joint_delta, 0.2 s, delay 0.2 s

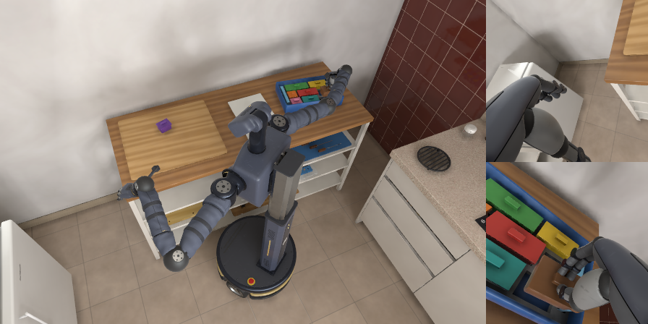R joints 102 118 -86 37 98 -66 -42, 47 -896 135, 0 0 -100, 72 -70 0, 10, tips 13 35 123, 23 60 124, 6 61 124, -10 43 55, -22 42 51. L joints 92 96 -71 127 -101 78 -140, 418 414 243, 0 0 -100, -99 -15 0, 96, tips 15 12 123, 21 -106 124, 4 -106 125, -13 -107 122, -28 -104 102. Torso joints 700. Base. Camera -410 842 1572, 32 -52 -79, -84 -54 1

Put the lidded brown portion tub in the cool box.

R540524455532495534522490t502524490i498487495m500488494r500499501l500500500 B500500500
